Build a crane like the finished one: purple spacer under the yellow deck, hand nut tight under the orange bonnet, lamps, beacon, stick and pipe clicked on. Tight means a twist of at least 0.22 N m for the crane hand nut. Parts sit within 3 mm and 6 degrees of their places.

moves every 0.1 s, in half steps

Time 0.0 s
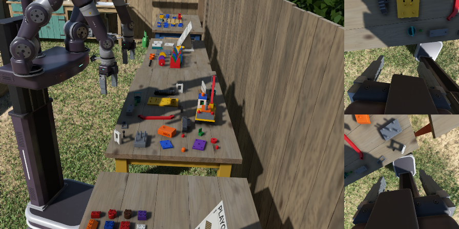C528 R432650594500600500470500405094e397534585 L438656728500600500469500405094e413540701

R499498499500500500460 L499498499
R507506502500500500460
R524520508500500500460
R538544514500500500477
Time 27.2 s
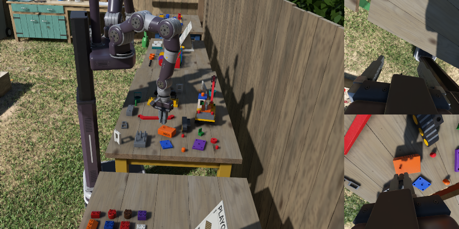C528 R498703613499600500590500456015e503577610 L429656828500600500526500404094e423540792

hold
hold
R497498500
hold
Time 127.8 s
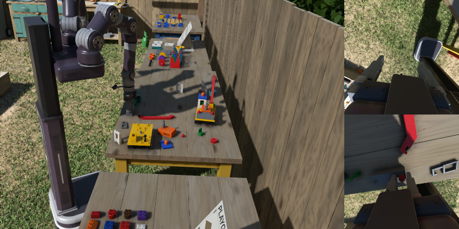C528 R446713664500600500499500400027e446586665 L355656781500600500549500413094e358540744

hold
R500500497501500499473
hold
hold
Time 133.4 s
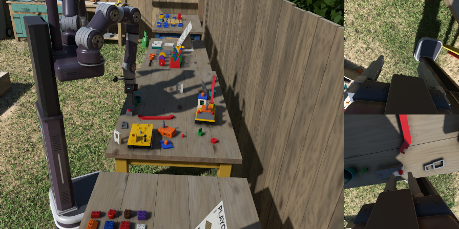C528 R449700663500600500500500400034e451573666 L355656781500600500549500413094e358540743

R561472451500496500500
R574478444500496500500
R580484441500494500500
R578488440500492500500
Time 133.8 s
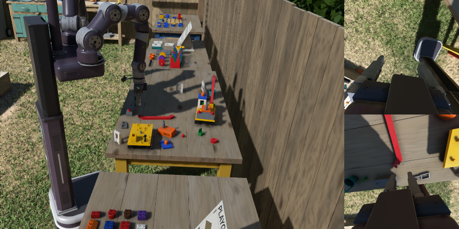C528 R464695651500600501504501400034e464568651 L355656781500600500549500413094e358540743

R581492440499494499500
R581494440499494499500
R578496443500492500500
R562498455500494500500
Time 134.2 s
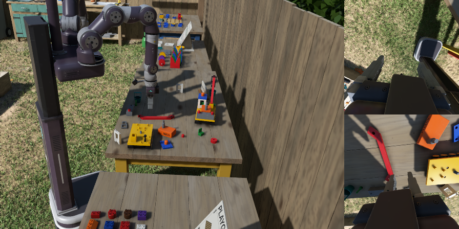C528 R482694639500600500509500400034e474567636 L355656781500600500549500413094e358541743

R548500466500496500500
R540498473
R536498474501498499500
R548500466501496499500
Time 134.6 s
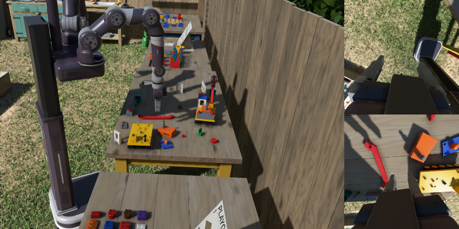C528 R491694632500600500512500401034e478568629 L355656781500600500549500413094e358540743

R564504451500494500500
R577506441500494500500
R581508440500494500500
R580510439500494500500
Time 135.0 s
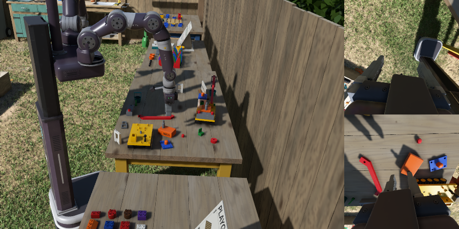C528 R507695621499600501516501401034e483573618 L355656781500600500549500413094e358541743

R578514440500494497500
R572524446500494497500
R565534452499494499500
R546540467
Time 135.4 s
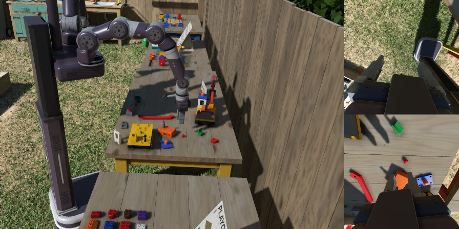C528 R523700609499600501521501402034e487584609 L355656781500600500549500413094e357540743

R523540484
R506530495
R499514499
hold
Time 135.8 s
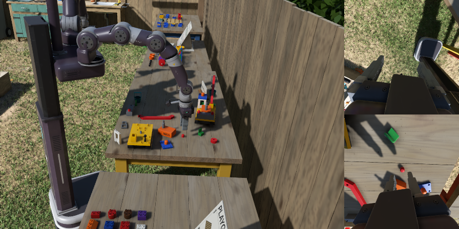C528 R527707607500600500521500402034e488592608 L355656781500600500549500413094e357540743

hold
hold
hold
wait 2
R500516497 Le500506492
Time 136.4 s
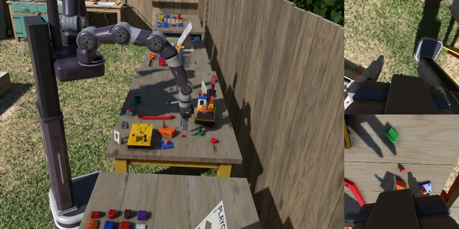C528 R527707607500600500521500402034e488592608 L355656781500600500549500413094e358540743

R499536496500498500500
R499546496
R500546497
R499540499
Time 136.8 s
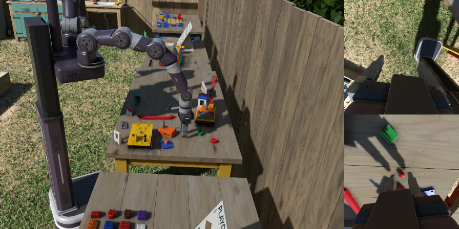C528 R527717606500600500522500402034e488602608 L355656781500600500549500413094e358541742

R499526499
R497512500
R497504500
hold
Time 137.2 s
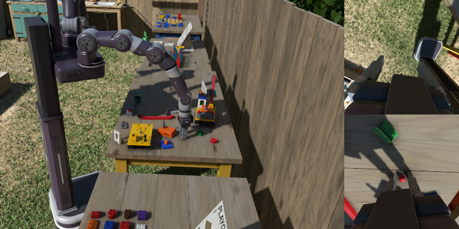C528 R527721606500600500522500402034e487606608 L355656781500600500549500413094e358541742

hold
R499498499500500500466
hold
hold
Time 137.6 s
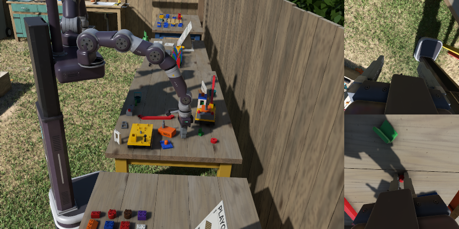C528 R527721606500600500522500402015e487606608 L355656781500600500549500413094e358541742

hold
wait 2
R497476500
R493454504
R474448522500502500500
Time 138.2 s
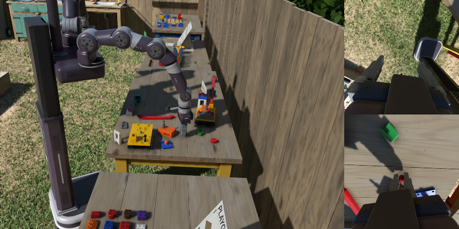C528 R526714607500600500521500402015e488600608 L355656781500600500549500413094e358541742

R454452541500504500500
R436462558501504501500
R425472566501506501500
R422478568500506503500
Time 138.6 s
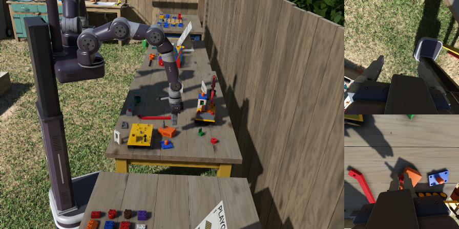C528 R512707620501600500518500402015e486586616 L355656781500600500549500413094e358541742

R420482570500506503500
R419486571501506501500
R419490571501506501500
R419490571501506501500
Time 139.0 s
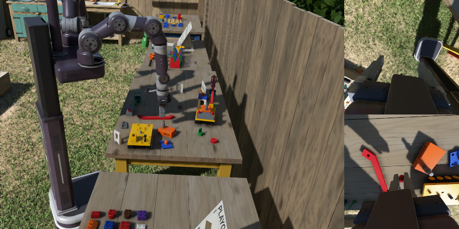C528 R494704636500600500513500401015e480579630 L355656781500600500549500413094e358541742

R419492571501508501500
R422492571500508500500
R424492571500506500500
R424494571501506501500
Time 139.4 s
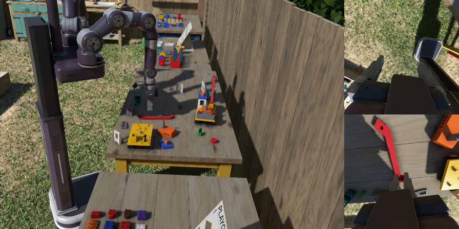C528 R477703652501600500508500400015e471576646 L355656781500600500549500413094e358541742

R424494574501508501500
R421494574501508501500
R423496573501506501500
R424496574501506501500
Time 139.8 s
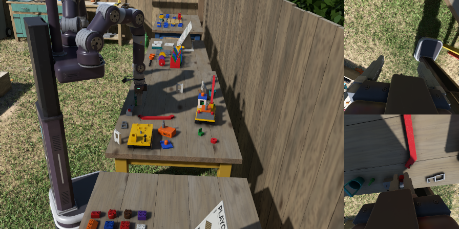C528 R459702668501600500503500400015e455575660 L355656781500600500549500413094e358541742

R423498573
R427502569503504503500
R435506562503504503500
R455516543
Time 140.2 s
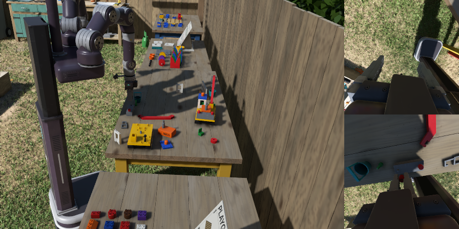C528 R444703681500600500500500400015e441576672 L355656781500600500549500413094e358541742

R477526522501502501500
R493518510
hold
hold
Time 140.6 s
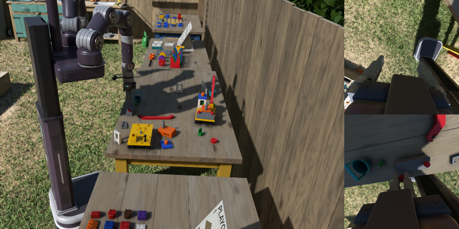C528 R443706684500600500499500400015e439580674 L355656781500600500549500413094e358541742

hold
hold
R499500496
hold
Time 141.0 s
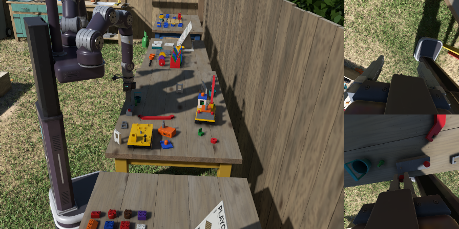C528 R443706683500600500499500400015e439580674 L355656781500600500549500413094e358541742

hold
hold
R513508496
R526518498500502500500
R520520498
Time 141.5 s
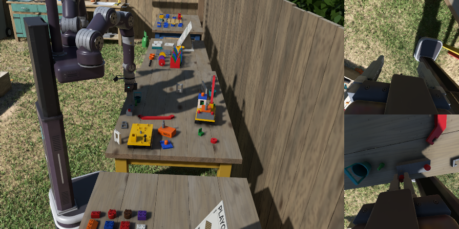C528 R446708683499600500498500400015e441582675 L355656781500600500549500413094e358541742

R509516497
hold
R500500497
hold
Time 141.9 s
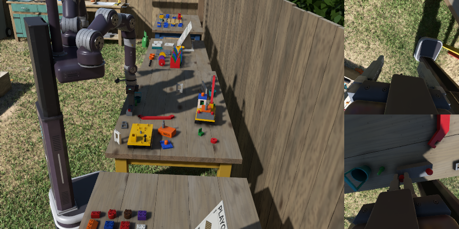C528 R447711684500600500498500400015e442584675 L355656781500600500549500413094e358541742

hold
hold
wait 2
R497502497
R497506497500500497500
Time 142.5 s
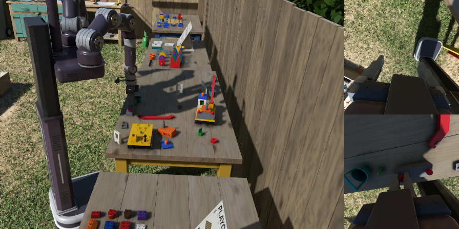C528 R447711683500600500498500400015e442584675 L355656781500600500549500413094e358541742

R499508499
R500508497
R500504497
hold
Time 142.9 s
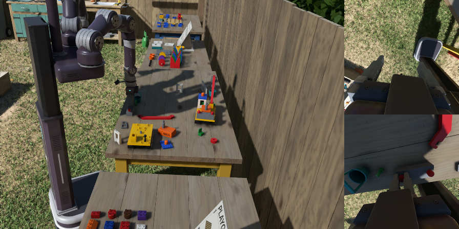C528 R447713683501600500498500400015e442586675 L355656781500600500549500413094e358541742

hold
R499506499
R499514499
R500518497
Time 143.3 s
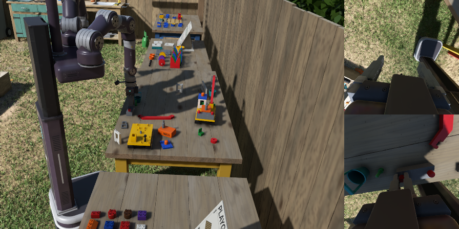C528 R447714683501600500498500400015e442587676 L355656781500600500549500413094e358541742

R500522497
R500524497
hold
hold
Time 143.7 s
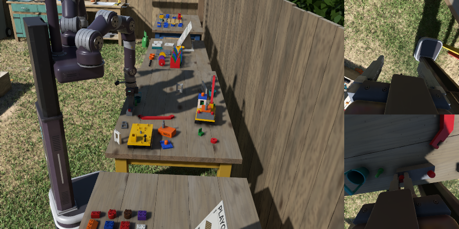C528 R447714683501600500498500400015e442588676 L354656781500600500549500413094e358541742

hold
hold
R500514497
R500506497
R500498497
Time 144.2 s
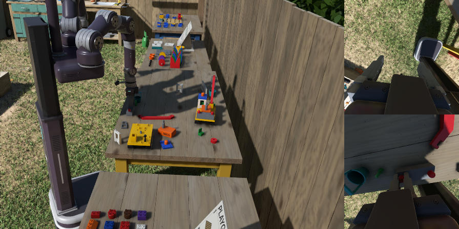C528 R447714683501600500498500400015e442587675 L354656781500600500549500413094e358541742

R500490497
hold
R497494497
hold
